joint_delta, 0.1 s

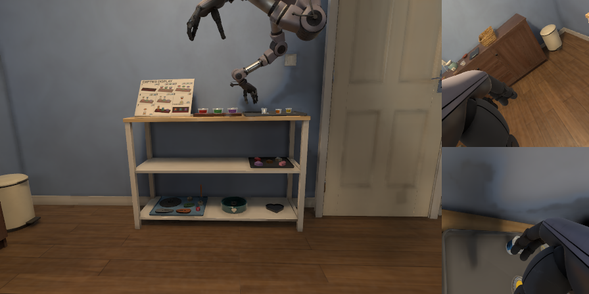R joints -26 32 87 18 -99 135, 99 -529 889, -18 20 -96, -76 -65 0, 67, tips 15 6 124, 24 88 126, 5 88 125, -11 40 66, -27 38 60. L joints -17 9 143 5 -89 7, 346 287 1141, 0 0 -100, -100 0 0, 96, tips 15 12 123, 26 -105 124, 5 -106 125, -16 -106 122, -40 -102 103. Torso joints 769. Base. Camera 278 1209 913, 3 -98 -20, -100 -2 -2

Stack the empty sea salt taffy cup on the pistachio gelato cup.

R445564478620544532501t500501500i500501500m500499500r500500500l500500500 L500497500497500497500 B500500500
